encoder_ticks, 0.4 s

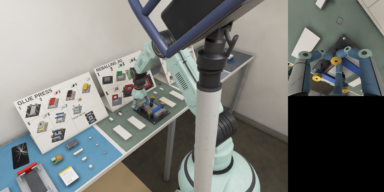R joints 17 36 98 3 38 68, 482 -149 49, 0 0 -100, 6 -100 0, 18, tips 0 -17 131, 17 0 130, -9 16 131. Torso joints 280. Base. Camera -145 566 839, 51 -62 -59, -78 -63 -1
2237,2460,3168,2088,2483,2818,18,0,-17,131,17,0,130,-9,16,131,280,0,0,2048

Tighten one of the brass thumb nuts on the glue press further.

2237,2458,3170,2088,2485,2817,20,0,-19,131,18,1,131,-11,17,131,280,0,0,2048
